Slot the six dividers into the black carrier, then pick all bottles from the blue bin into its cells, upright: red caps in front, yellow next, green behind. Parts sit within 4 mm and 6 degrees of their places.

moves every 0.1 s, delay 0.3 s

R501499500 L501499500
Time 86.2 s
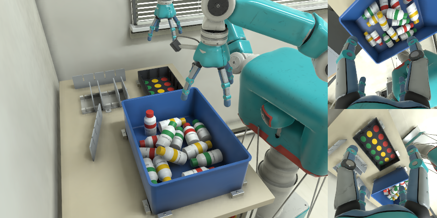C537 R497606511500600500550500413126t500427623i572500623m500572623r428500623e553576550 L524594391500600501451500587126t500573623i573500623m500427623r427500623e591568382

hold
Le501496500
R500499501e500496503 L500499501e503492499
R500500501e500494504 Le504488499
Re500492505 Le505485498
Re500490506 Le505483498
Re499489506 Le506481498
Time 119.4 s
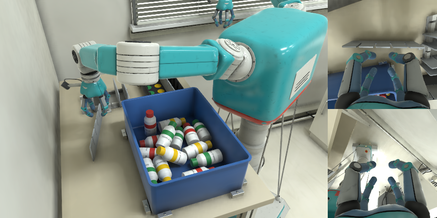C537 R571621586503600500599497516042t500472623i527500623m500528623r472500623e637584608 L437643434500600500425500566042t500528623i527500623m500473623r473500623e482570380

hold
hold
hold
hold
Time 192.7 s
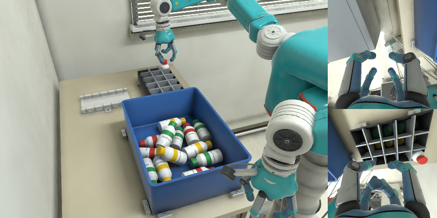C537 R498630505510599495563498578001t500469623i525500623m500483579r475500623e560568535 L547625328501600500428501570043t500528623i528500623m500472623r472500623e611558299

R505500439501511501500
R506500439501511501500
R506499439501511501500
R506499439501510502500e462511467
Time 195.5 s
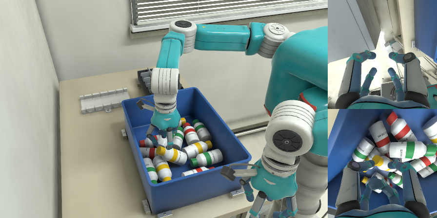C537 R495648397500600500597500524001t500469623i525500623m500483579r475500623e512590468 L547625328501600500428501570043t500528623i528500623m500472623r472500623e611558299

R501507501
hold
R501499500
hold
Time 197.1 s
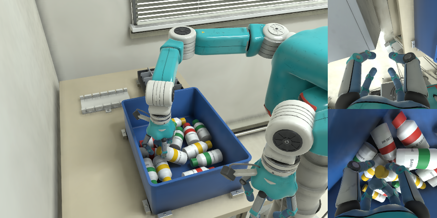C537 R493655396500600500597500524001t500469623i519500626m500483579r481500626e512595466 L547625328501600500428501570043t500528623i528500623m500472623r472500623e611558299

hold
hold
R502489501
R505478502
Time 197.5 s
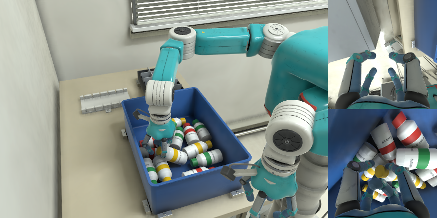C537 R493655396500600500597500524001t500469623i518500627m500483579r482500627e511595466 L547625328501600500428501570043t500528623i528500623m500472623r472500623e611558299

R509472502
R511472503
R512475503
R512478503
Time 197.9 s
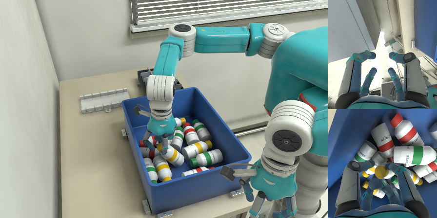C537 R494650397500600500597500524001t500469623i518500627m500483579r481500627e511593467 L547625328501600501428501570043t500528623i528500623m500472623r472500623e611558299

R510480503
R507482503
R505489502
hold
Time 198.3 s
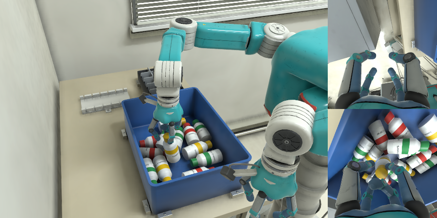C537 R499641398500600500597500524001t500469623i518500627m500483579r481500627e512588469 L547625328501600500428501570043t500528623i528500623m500472623r472500623e611558299

hold
hold
R501495500
R501491500
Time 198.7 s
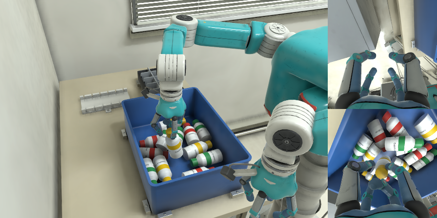C537 R500637398500600500597500524001t500469623i518500627m500483579r481500627e512586470 L547625328501600500428501570043t500528623i528500623m500472623r472500623e611558299

R500483500
R500475501500501500500
R501466504501502501500
R501460509501503501500
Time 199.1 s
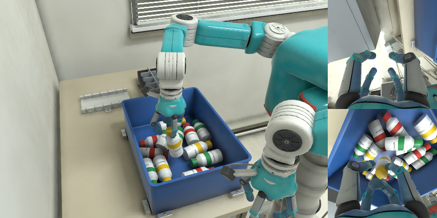C537 R500635398500600500597500524001t500469623i518500627m500483579r481500627e512585470 L547625328501600500428501570043t500528623i528500623m500472623r472500623e611558299

R499461517501505501500
R497466527501507501500
R496476538501508502500
R496485548501508502500
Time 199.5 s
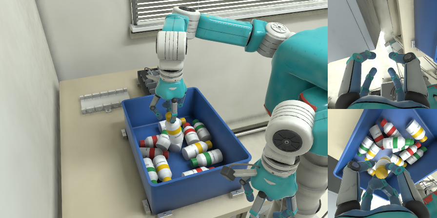C537 R500621401499600501598501520001t500469623i518500627m500483579r481500627e513579470 L547625328501600501428501570043t500528623i528500623m500472623r472500623e611558299

R495493555501508502500
R494497558501508502500
R494499558501508501500
R494500558501508501500
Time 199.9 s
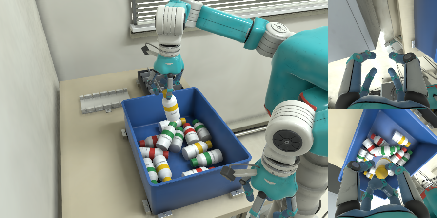C537 R498612418497600502600503509001t500469623i518500627m500483579r481500627e516574483 L547625328501600501428501570043t500528623i528500623m500472623r472500623e611558299

R494499559501507502500
R494499559501507502500
R494499559501508502500
R494500559501508502500
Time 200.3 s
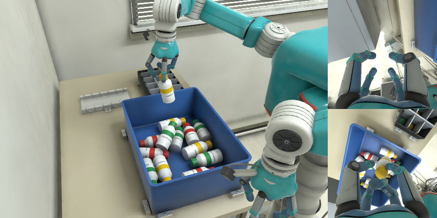C537 R495613443495600504600505497001t500469623i518500627m500483579r481500627e524574505 L547625328501600501428501570043t500528623i528500623m500472623r472500623e611558299

R494499558501508502500
R493499558500508502500
R493499558500508502500
R494500558501508502500
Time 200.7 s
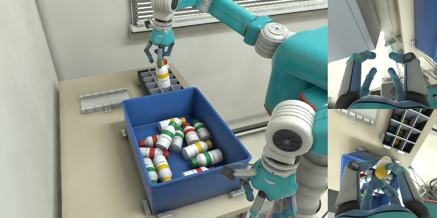C537 R492613469492600505599509485001t500469623i518500627m500483579r481500627e537572522 L547625328501600501428501570043t500528623i528500623m500472623r472500623e611558299

R494499559501508502500
R493499559500507503500e526498513
R493499558500507503500
R494500557500508502500
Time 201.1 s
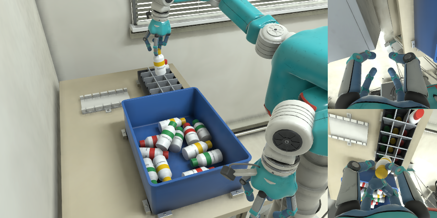C537 R489613494490599507596511473001t500469623i518500627m500483579r481500627e551569532 L547625328501600501428501570043t500528623i528500623m500472623r472500623e611558299

R494502554501508502500
R495504549501507502500
R496507540500505502500
R497509530500504502500
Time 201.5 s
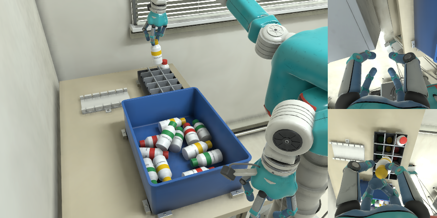C537 R486614519488599508592514463001t500469623i518500627m500483579r481500627e561568536 L547625328501600500428501570043t500528623i528500623m500472623r472500623e611558299

R498510518
R499508509
R500505504
R501503502
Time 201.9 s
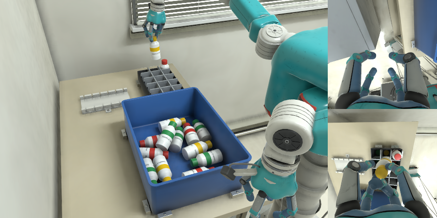C537 R484618535486599509588517456001t500469623i518500627m500483579r481500627e564568537 L547625328501600500428501570043t500528623i528500623m500472623r472500623e611558299

hold
R501499500500501500500
hold
hold
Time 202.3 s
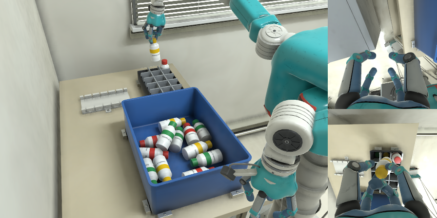C537 R484621537486599509588517456001t500469623i518500627m500483579r481500627e564568537 L547625328501600500428501570043t500528623i528500623m500472623r472500623e611558299

R498505500
R496511501
R495514502
R496514501
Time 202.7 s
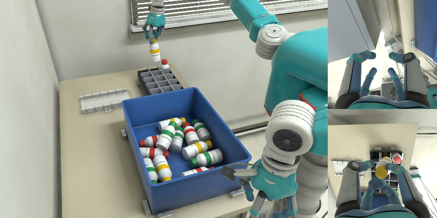C537 R484621537486599510588517456001t500469623i518500627m500483579r481500627e564568537 L547625328501600500428501570043t500528623i528500623m500472623r472500623e611558299

R498513501
R500512500
R501511500
R501510500
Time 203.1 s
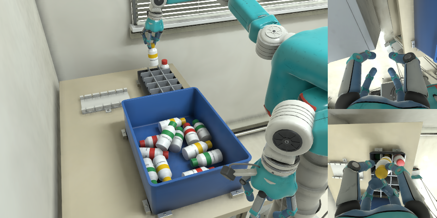C537 R482628537486599510588517456001t500469623i518500627m500483579r481500627e562569536 L547625328501600500428501570043t500528623i528500623m500472623r472500623e611558299

R501508500
R500507500
hold
R501500500
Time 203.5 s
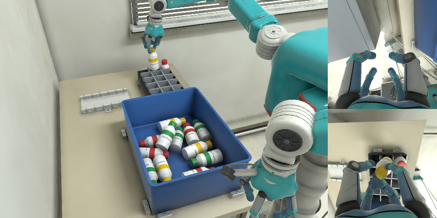C537 R482633537486599510588517456001t500469623i518500627m500483579r481500627e561569536 L547625328501600500428501570043t500528623i528500623m500472623r472500623e611558299

hold
hold
R502508499502500504500
R505518498504500507500e510501505
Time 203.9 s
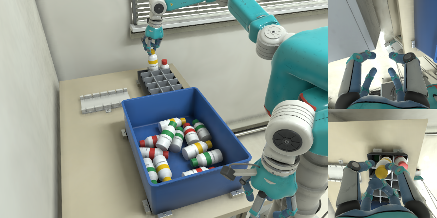C537 R482635537486599510588517456001t500469623i518500627m500483579r481500627e561569536 L547625328501600500428501570043t500528623i528500623m500472623r472500623e611558299

R508524497505500509500e511500505
R507526496505500509500
R505524498503500506500
R503519499501500503500
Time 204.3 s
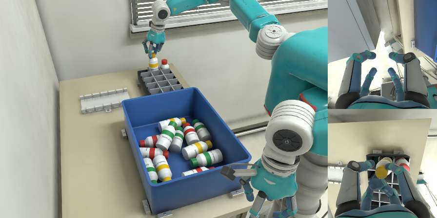C537 R483640537479597514587525456001t500469623i518500627m500483579r481500627e563569537 L547625328501600500428501570043t500528623i528500623m500472623r472500623e611558299

R501510500
R501502500
hold
R501501501
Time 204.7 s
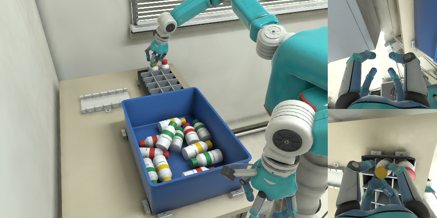C537 R484650536472594517584533458001t500469623i518500627m500483579r481500627e564569538 L547625328501600500428501570043t500528623i528500623m500472623r472500623e611558299

Ri505500500r495500500
Ri506500500r494500500
hold
Ri505500500r495500500
Ri503500499r497500499
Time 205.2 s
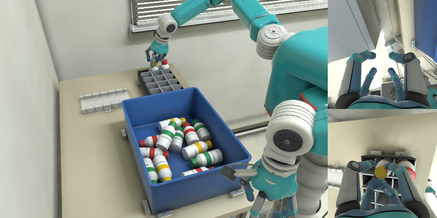C537 R484650536472594517584533458001t500469623i519500627m500483579r480500627e564569538 L547625328501600500428501570043t500528623i528500623m500472623r472500623e611558299

Ri503500499r497500499
Ri502500499r498500499
Ri501500498r499500498
Rr500500498
Ri499500498r501500498
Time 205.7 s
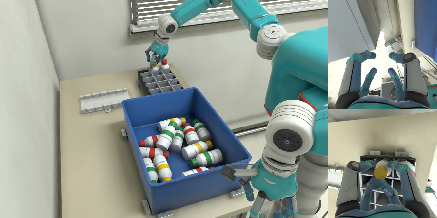C537 R484650536472594517584533458001t500469623i525500626m500483579r474500626e564569537 L547625328501600500428501570043t500528623i528500623m500472623r472500623e611558299

hold
Rr501500499
hold
R500497500
R500487500
R501473500
R502458498501497500500
R502450493502492498500
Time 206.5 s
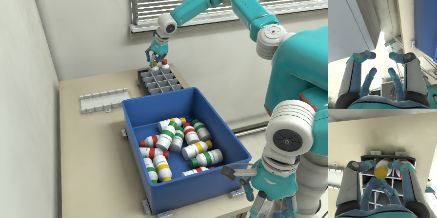C537 R484650536472594517585533458001t500469623i524500623m500483579r475500623e564569537 L547625328501600500428501570043t500528623i528500623m500472623r472500623e611558299

R504462480506476495500
R507482466511461492500
R508495459513453491500e494504500
R508499458512452490500
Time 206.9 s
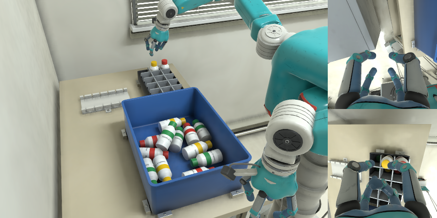C537 R485632533472595517589532467001t500469623i524500623m500483579r475500623e569567538 L547625328501600500428501570043t500528623i528500623m500472623r472500623e611558299

R508500459512452491500
R509500458512452491500
R508500458512452491500
R508500458511452491500
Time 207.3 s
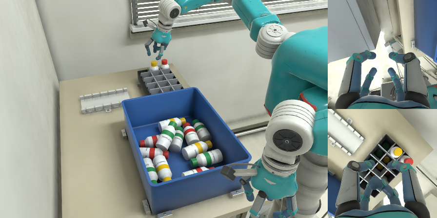C537 R488630516474595516591519536001t500469623i524500623m500483579r475500623e567567538 L547625328501600500428501570043t500528623i528500623m500472623r472500623e611558299

R508500459510452492500
R508499458510451492500
R508499458511451492500
R508500458510451492500
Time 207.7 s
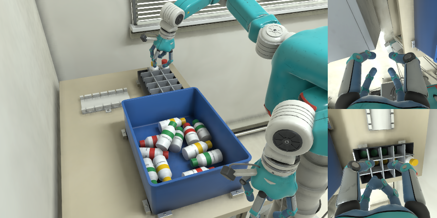C537 R491631497476596514545498589001t500469623i524500623m500483579r475500623e560568536 L547625328501600500428501570043t500528623i528500623m500472623r472500623e611558299

R508500459510451492500
R508499459509451493500
R508499458509451493500
R508500458509451493500e472505477
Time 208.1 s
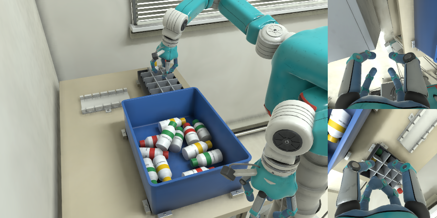C537 R494631479478597512473482594001t500469623i524500623m500483579r475500623e550571531 L547625328501600500428501570043t500528623i528500623m500472623r472500623e611558299

R508500458509451493500
R508499458509451494500
R508499459508451494500
R508499459508451494500
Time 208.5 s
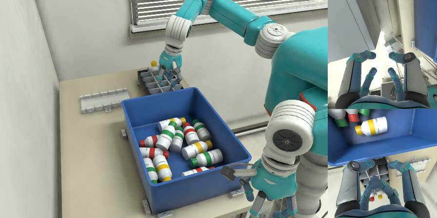C537 R497632461480597511415478548001t500469623i524500623m500483579r475500623e537574523 L547626328501600500428501570043t500528623i528500623m500472623r472500623e611558299

R508500459508451494500
R508500459507451494500e480503465
R508500459507451495500
R508502460506452495500
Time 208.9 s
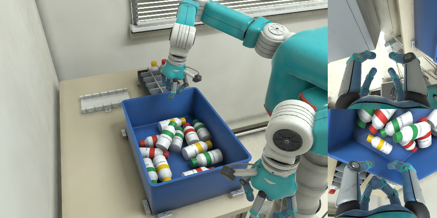C537 R500632442482598509404485476001t500469623i524500623m500483579r475500623e526577510 L547625328501600500428501570043t500528623i528500623m500472623r472500623e611558299

R505512469505462496500
R501522480503474498500
R500520492501486499500
R499512499
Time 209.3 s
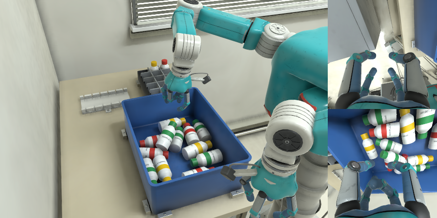C537 R503633425485599507442497418001t500469623i524500623m500483579r475500623e518579495 L547625328501600500428501570043t500528623i528500623m500472623r472500623e611558299

R500505501
R500502500
hold
hold
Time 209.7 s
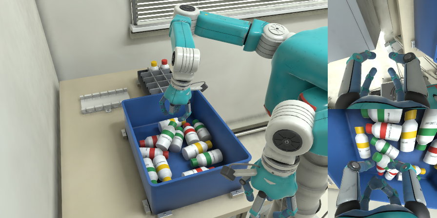C537 R503641421485599507458500409001t500469623i524500623m500483579r475500623e515583490 L547625328501600500428501570043t500528623i528500623m500472623r472500623e611558299

R501498501
hold
R501500502
R502506507500499500500
R502514512500497500500
R501520513500497500500
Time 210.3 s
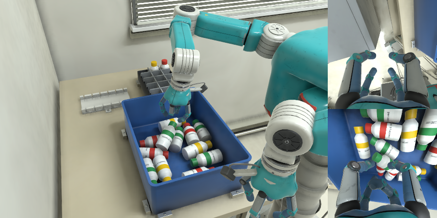C537 R502641421485599507457500410001t500469623i524500623m500483579r475500623e515584490 L547625328501600500428501570043t500528623i528500623m500472623r472500623e611558299

R499523511500498500500
R499521506
R499515503
R499507501
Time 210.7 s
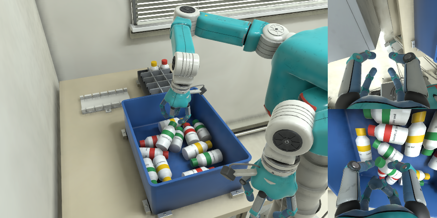C537 R503647425485599506460500408001t500469623i524500623m500483579r475500623e516586494 L547625328501600500428501570043t500528623i528500623m500472623r472500623e611558299

hold
R501499500
hold
hold
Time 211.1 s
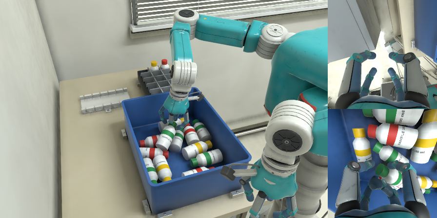C537 R502654427485599506461500408001t500469623i524500623m500483579r475500623e516589495 L547625328501600500428501570043t500528623i528500623m500472623r472500623e611558299

R501500500
R502500500
hold
R501499501
hold
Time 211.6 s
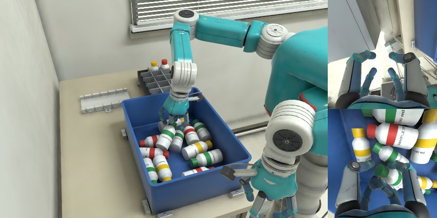C537 R502655427485599506461500408001t500469623i524500623m500483579r475500623e516590495 L547625328501600500428501570043t500528623i528500623m500472623r472500623e611558299

hold
Ri495500501r505500501
hold
Ri495500501r505500501
Ri495500501r505500501
Ri495500501r505500501
Ri494500500r506500500
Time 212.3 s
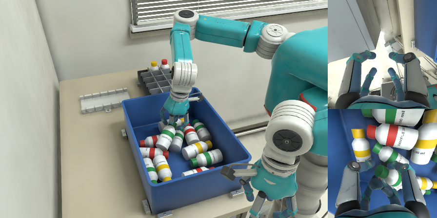C537 R502655427485599506461500408001t500469623i522500624m500483579r478500624e516590495 L547625328501600500428501570043t500528623i528500623m500472623r472500623e611558299

Ri494500500r506500500
Ri492500498r507500499
Rr508500498
hold
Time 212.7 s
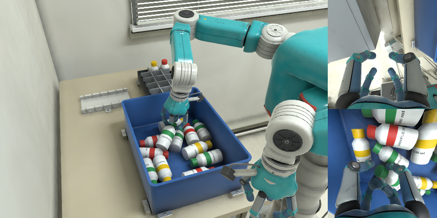C537 R502655427485599506461500408001t500469623i519500626m500483579r481500626e516590495 L547625328501600500428501570043t500528623i528500623m500472623r472500623e611558299

hold
R500489499499499498500
R500479497498499496500
R498472495497501493500
R496471493497504491500
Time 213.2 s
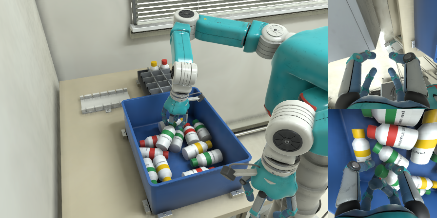C537 R502655427485599506461500408001t500469623i518500627m500483579r481500627e516590495 L547625328501600500428501570043t500528623i528500623m500472623r472500623e611558299

R494474490497506492500
R494479489497506494500
R496482490
R498484494e499492493
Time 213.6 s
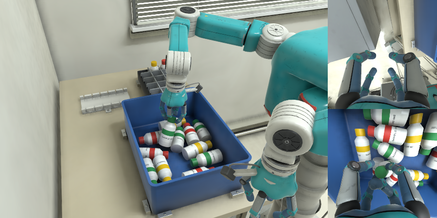C537 R501645425494600503459500409001t500469623i519500627m500483579r481500627e516586494 L547625328501600500428501570043t500528623i528500623m500472623r472500623e611558299

R499489497500501500500
R500495499
hold
hold
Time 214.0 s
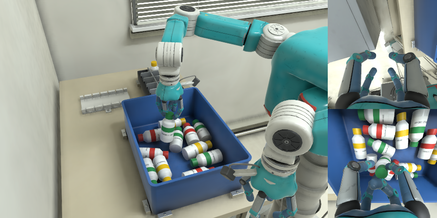C537 R499638420500600500454500411001t500469623i519500627m500483579r481500627e516584491 L547625328501600500428501570043t500528623i528500623m500472623r472500623e611558299

hold
hold
R501495501
R501491501
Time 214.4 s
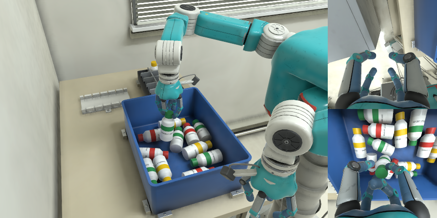C537 R499637420500600500453500412001t500469623i519500627m500483579r481500627e516583490 L547625328501600500428501570043t500528623i528500623m500472623r472500623e611558299

R501483500
R500475501500502500500
R499466504500506500500
R499460509500509500500
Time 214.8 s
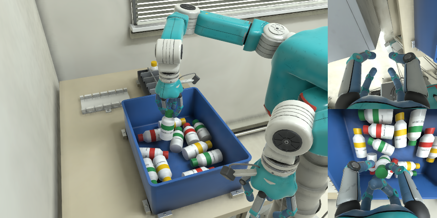C537 R499635420500600500453500411001t500469623i519500627m500483579r481500627e516583491 L547625328501600500428501570043t500528623i528500623m500472623r472500623e611558299

R497462518500513500500
R494467528500517501500
R491476539500520500500
R489486548500521500500
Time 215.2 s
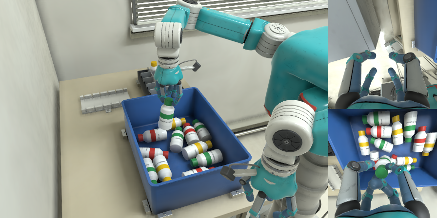C537 R498622422500600500447500415001t500469623i519500627m500483579r481500627e517577491 L547625328501600500428501570043t500528623i528500623m500472623r472500623e611558299

R487494554500522500500
R486498557500521500500e524495537
R486499558500521500500
R487499558500521500500
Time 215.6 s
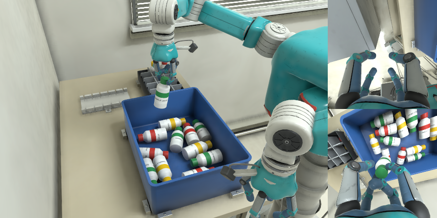C537 R495612437500600500425500434001t500469623i519500627m500483579r481500627e523573503 L547625328501600501428501570043t500528623i528500623m500472623r472500623e611558299

R487500558501521500500
R486500558501521500500
R486500557500520500500
R486499557500520500500
